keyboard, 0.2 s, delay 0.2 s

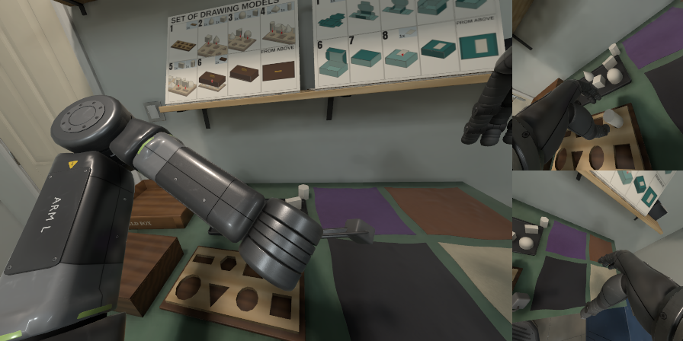R 241 79 166, 0 100 0, 56 0 83, 96, tips 15 -12 123, 21 106 124, 4 106 125, -13 107 122, -28 104 102. L 28 324 271, 1 99 17, 1 17 -99, 54, tips 15 -12 125, 24 -81 125, 7 -81 126, -10 -40 66, -21 -39 60. Base. Head 34 17. Camera 430, -4 43 90, 100 10 0

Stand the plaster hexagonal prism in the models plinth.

L> a3 r8 w1
